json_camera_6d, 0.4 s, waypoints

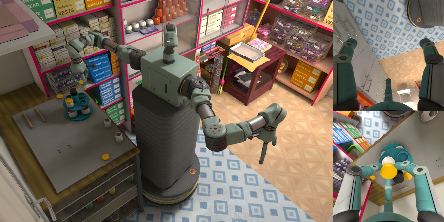R -517 -179 1633, -2 71 70, -44 62 -65, 33, tips 0 -24 145, 22 11 144, -22 12 145. L 454 179 1296, -3 71 70, -76 -47 44, 142, tips 0 82 147, 71 -41 147, -71 -41 147. Base. Camera 1270, 3 -71 -70
{"right": {"position": [-0.517, -0.179, 1.633], "rotation": [0.900, 0.319, -0.298, -0.436, 0.623, -0.650], "gripper": 0.033, "thumb": [0.000, -0.024, 0.145], "index": [0.022, 0.011, 0.144], "middle": [-0.022, 0.012, 0.145]}, "left": {"position": [0.454, 0.179, 1.296], "rotation": [-0.644, 0.527, -0.554, -0.765, -0.468, 0.443], "gripper": 0.142, "thumb": [0.000, 0.082, 0.147], "index": [0.071, -0.041, 0.147], "middle": [-0.071, -0.041, 0.147]}, "base": [0.000, 0.000, 0.000]}

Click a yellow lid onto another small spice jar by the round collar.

{"right": {"position": [-0.550, -0.153, 1.672], "rotation": [0.900, 0.324, -0.291, -0.434, 0.623, -0.651], "gripper": 0.018, "thumb": [0.000, 0.004, 0.130], "index": [-0.013, -0.006, 0.120], "middle": [0.013, -0.008, 0.119]}, "left": {"position": [0.454, 0.178, 1.296], "rotation": [-0.644, 0.527, -0.554, -0.765, -0.468, 0.443], "gripper": 0.142, "thumb": [0.000, 0.082, 0.147], "index": [0.071, -0.041, 0.147], "middle": [-0.071, -0.041, 0.147]}, "base": [0.000, 0.000, 0.000]}
